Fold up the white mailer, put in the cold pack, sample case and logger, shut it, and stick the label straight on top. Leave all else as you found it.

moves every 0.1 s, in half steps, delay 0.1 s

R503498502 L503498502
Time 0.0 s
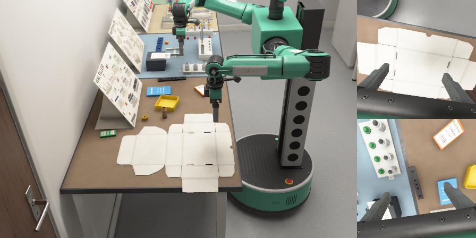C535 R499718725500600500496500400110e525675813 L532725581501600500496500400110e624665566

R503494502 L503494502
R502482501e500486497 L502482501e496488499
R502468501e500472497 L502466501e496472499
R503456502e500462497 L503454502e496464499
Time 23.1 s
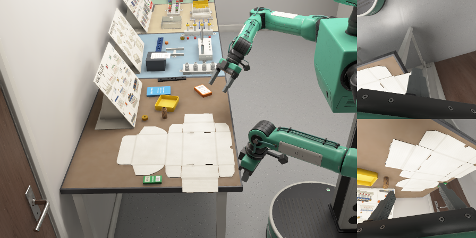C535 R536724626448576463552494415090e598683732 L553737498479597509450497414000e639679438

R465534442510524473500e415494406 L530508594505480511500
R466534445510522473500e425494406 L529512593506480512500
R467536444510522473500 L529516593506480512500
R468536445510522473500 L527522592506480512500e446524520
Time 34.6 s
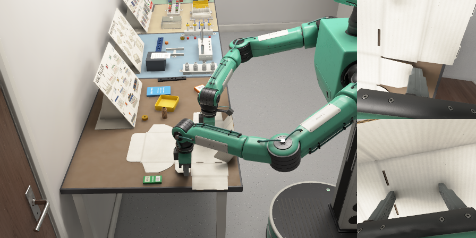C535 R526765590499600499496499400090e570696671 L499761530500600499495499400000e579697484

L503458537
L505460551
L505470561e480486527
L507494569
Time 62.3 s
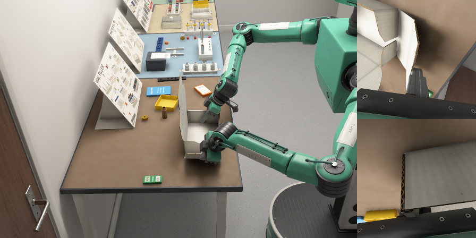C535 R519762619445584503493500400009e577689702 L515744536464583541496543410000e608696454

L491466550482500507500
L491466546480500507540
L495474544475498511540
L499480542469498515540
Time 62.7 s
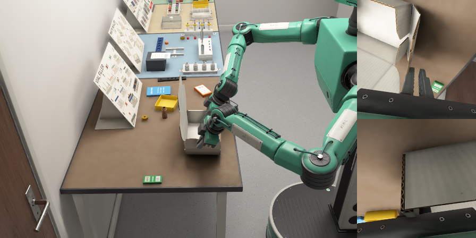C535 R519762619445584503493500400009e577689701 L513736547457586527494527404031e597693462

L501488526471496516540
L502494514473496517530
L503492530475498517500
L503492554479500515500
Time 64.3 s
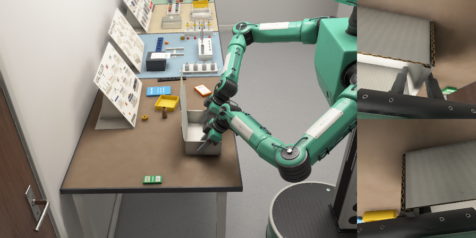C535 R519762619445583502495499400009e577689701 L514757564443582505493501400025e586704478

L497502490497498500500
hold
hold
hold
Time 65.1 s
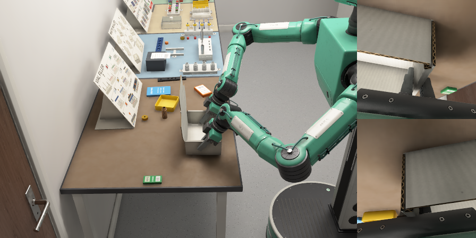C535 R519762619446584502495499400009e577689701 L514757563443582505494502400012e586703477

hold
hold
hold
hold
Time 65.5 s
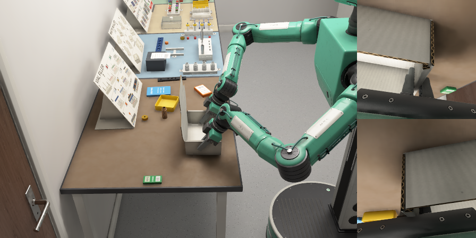C535 R519762619446584502495499400009e577689701 L514757563443582504494500400009e586703478

L500498503
hold
hold
hold
L502500501501500498515
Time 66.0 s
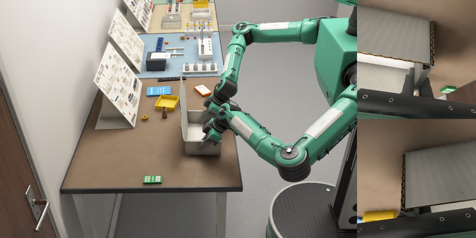C535 R519762619445584502494499400009e577689701 L514757563442582504494500400009e586703478

hold
hold
hold
hold
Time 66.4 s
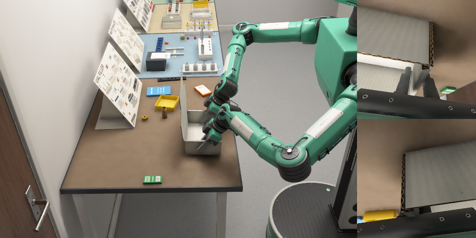C535 R519762619445583503494499400009e577689701 L514757563443582504494501400024e586703478

hold
L500498503497500500476
hold
hold
hold
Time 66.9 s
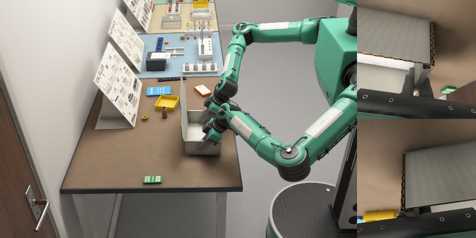C535 R519762619445584503494499400009e577689701 L514757563443582503494500400009e585703478

L500498500500498500500
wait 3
L502510501500500500507
L502520501
L503530500
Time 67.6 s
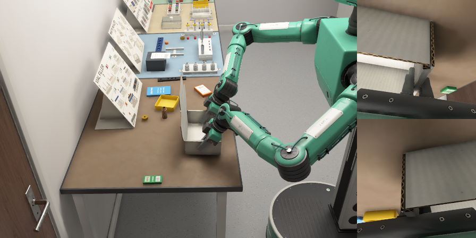C535 R519762619446584502494499400009e577689701 L514757563443582504494500400010e586703478

L503536500
L503538500
L501536498
L501540498
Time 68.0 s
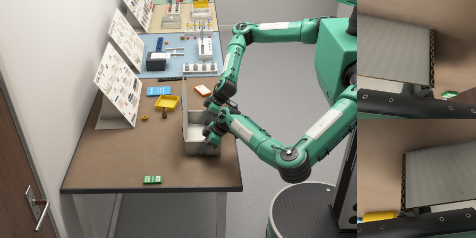C535 R519762619446584502494499400009e577689701 L514761563443582504493500400010e586706478

L500544500499498502500
L498544499
hold
R496508505503498512500
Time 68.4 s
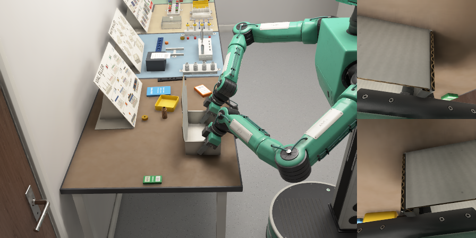C535 R520762619447585503493499400009e577689701 L514762563445584504493500400010e586706479

hold
R496506505503498512525 L498536499500498507524
R496500505 L498516499
R496494505 L498494499e501496496
R498488506 L498480499
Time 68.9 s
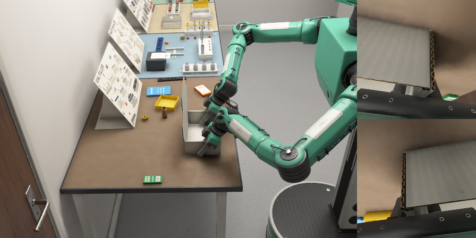C535 R519762619446584503494500400034e577689701 L514762563446584504493500400034e586706479

R501476506 L500468500
R509442504 L511438505
R516408505e503450520 L520406503
R521400523e509440529 L525400483501500498500
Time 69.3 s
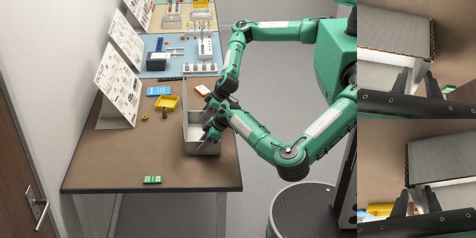C535 R520750620443582503494500400034e578683704 L516749563443582503494500400034e585700477

R521414545500500497500 L519416457500498493532
R519448573 L511450427499498492500e530462452
R515476595500498497540 L502478402499500492500e546468440
R508496605500498497540 L495498392500500490500e552478442
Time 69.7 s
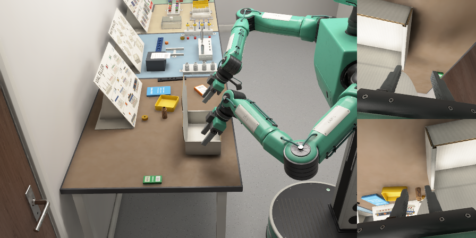C535 R524738635444583503495500400048e585675719 L518737548448585503495500400066e592692466

R495500605501498496540 L482500395500500490500e542480456
R474500600501498496530 L455500415498500489500e515486483
R453500592500498497500 L428500435498498489500
R435500582500498497500 L408502460500498490500
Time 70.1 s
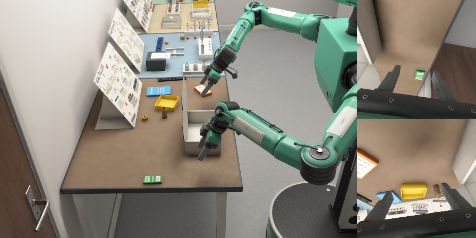C535 R520737654446584502497500400100e595674730 L511737531454589502495500400066e598689460

R424502573500498497500e502496504 L399502476500498490500
R420500565500498497500 L397500489499500492500
R418496564500498497500 L398500495499500492500
R420496563500500497500 L401508500499498492500
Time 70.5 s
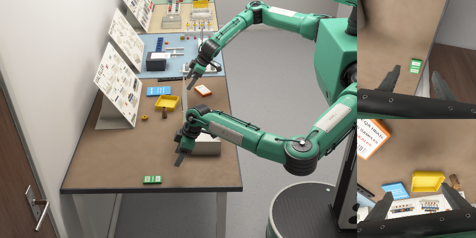C535 R501738671449586501499500400100e597673732 L485738525462593502496500400066e585689473

R420496563500500497500 L409518503499498492500
R421496564501498498500e471504469 L440554504499498492500e453512582
R421498564501498498500e465504462 L475582504499500492500e474526560
R422500559501498498500 L497560500
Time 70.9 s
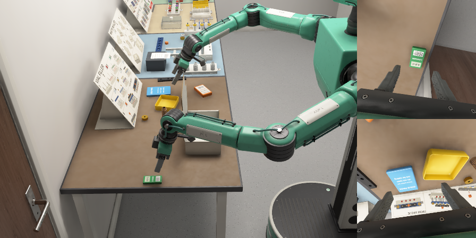C535 R484738684451587500500500400100e593674728 L471746525468595501497500400066e576690487

R427510556500498497500 L503520500
R452546539
R480576517501500498500
R495556504
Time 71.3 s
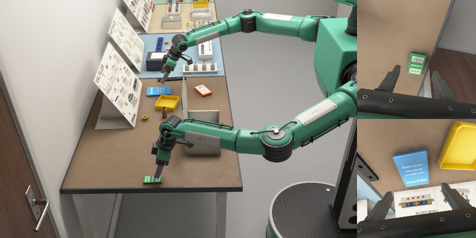C535 R471748694453588499501500400100e585681717 L471751525469595501496500400066e575693490

R500520500
hold
hold
hold
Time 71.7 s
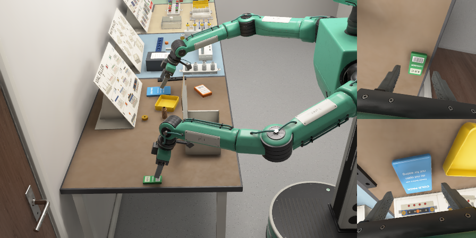C535 R470751694453588500501500400100e585683717 L471751526469595501496500400066e575693490

hold
L503500500
R506496499
R506496499
L503498500
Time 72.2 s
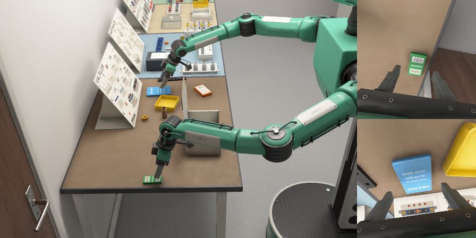C535 R470751694453588500501500400100e585682717 L471752525469595501496500400066e575693490

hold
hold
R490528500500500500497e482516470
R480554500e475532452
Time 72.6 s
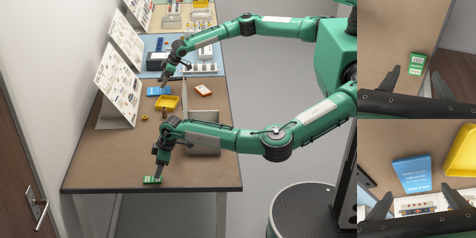C535 R469753695453588500501500400098e584683715 L471752525469595501496500400066e575693490

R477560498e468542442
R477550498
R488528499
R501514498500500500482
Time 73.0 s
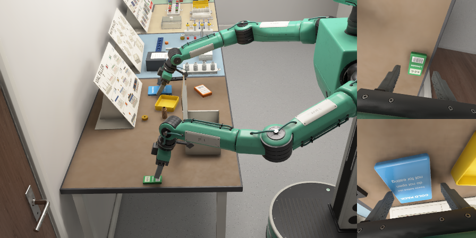C535 R464762695453588501500501400097e580689707 L471751525469595501496500400066e575693490

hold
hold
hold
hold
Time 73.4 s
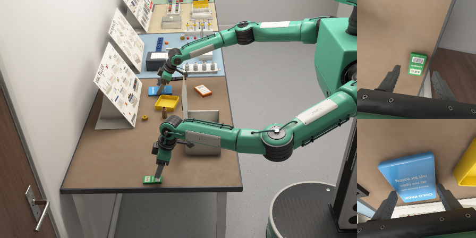C535 R465762695453588502500502400081e580689706 L471752526469595501496500400066e575693490

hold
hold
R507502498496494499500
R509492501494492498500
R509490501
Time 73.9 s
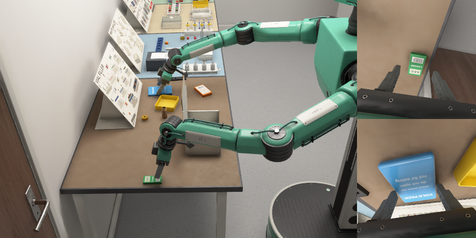C535 R465762695453588502501502400081e580689707 L471752525469595501496500400066e575693490

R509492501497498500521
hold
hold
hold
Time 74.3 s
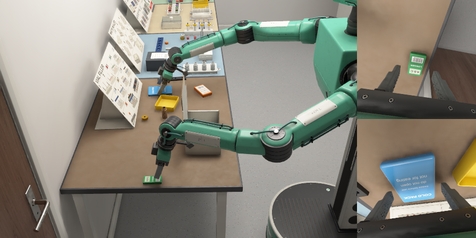C535 R465761696453588499504501400100e581689709 L471752525469595501497500400066e575693490

R503500500
R503514500
R503524500 L503498500
R504518498
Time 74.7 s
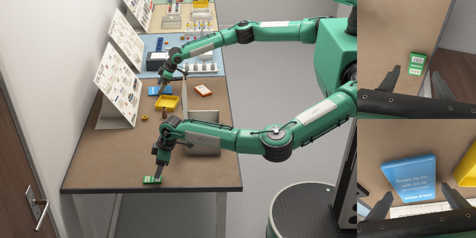C535 R465762696453588498504500400100e581690708 L471752525469595501496500400066e575693490

R504504498
hold
R503498500
R503498500500500500479
hold
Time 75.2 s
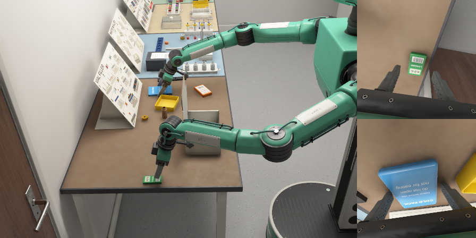C535 R465765696453588498504500400100e581691708 L471752525469595501496500400066e575693490

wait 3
R503498500500500500492
hold
hold
R503452500
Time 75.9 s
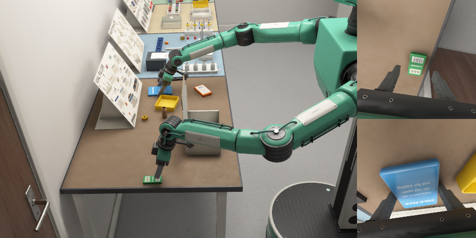C535 R465765696453588498504500400085e581691707 L471752525469595501496500400066e575693490

R503408500
R508386496e503440520
R522394486500502500500
R547418470500504500500
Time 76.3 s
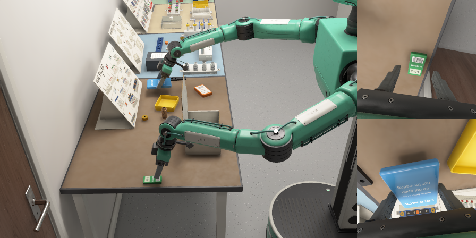C535 R466747695453588498503500400085e583680714 L471752525469595501496500400066e575693490

R570450452
R583478444500502500500
R588494440500504500500e530484537
R590500437e525486530
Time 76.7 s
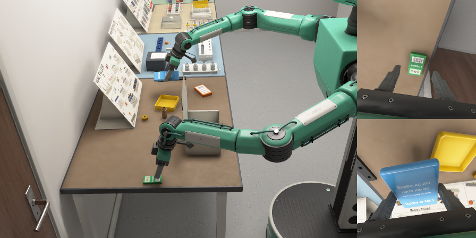C535 R481738685453588500501500400085e591673725 L471752525469595501496500400066e575693490

R590500437498502499500e520494524
R589502439498502499500e515496516
R590500437500502500500
R589500439500502500500
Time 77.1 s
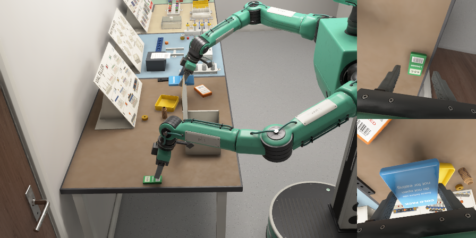C535 R500738671452588501499500400085e596671731 L471752525469595501496500400066e575693490

R589500436498504499500
R587502435
R583502430501502498500e487502488
R569502419501502498500e469500468
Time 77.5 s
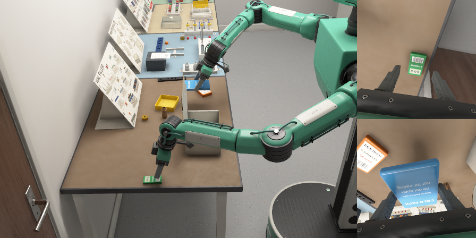C535 R519738658453588501496500400085e596672731 L471752525469595501496500400066e575693490

R550502408500502500500e454502451
R525504397500502500500e442506433
R503502394500502500500e435506420
R493504394e437510410
